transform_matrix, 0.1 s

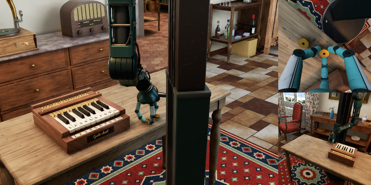R -8 -233 20, 0 0 -100, 69 72 0, 23, tips 0 -20 152, 16 9 153, -18 10 153. Base. Camera 93 971 680, -5 -92 -40, -100 6 -3
matrix: -0.722 0.692 0.000 -0.008 0.692 0.722 -0.001 -0.233 -0.001 -0.001 -1.000 0.020; gripper: 0.023; thumb: 0.000 -0.020 0.152; index: 0.016 0.009 0.153; middle: -0.018 0.010 0.153
base: 0.000 0.000 0.000

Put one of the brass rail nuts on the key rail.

matrix: -0.723 0.691 0.000 -0.008 0.691 0.723 -0.002 -0.233 -0.001 -0.001 -1.000 0.037; gripper: 0.008; thumb: 0.000 -0.015 0.151; index: 0.010 0.006 0.150; middle: -0.012 0.007 0.150
